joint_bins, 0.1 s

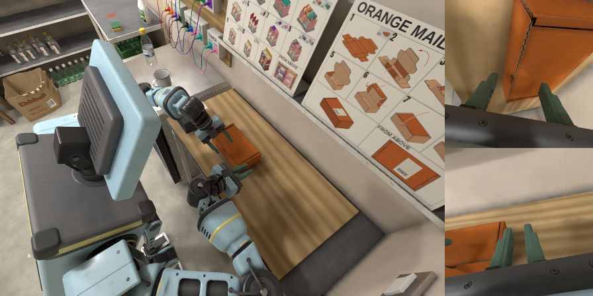R joints 118 44 -92 138 13 -92 90, 538 -147 1018, 96 3 -29, 4 -100 3, 18. L joints 109 30 -69 107 74 -72 159, 547 19 972, 33 -49 -81, 93 1 38, 64. Torso joints 366. Base. Camera 262 -414 1713, 30 47 -83, 83 -55 -1

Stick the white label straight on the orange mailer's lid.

128 128 128 128 128 128 128 42 134 127 127 126 133 127 129 149 128 128 128 128
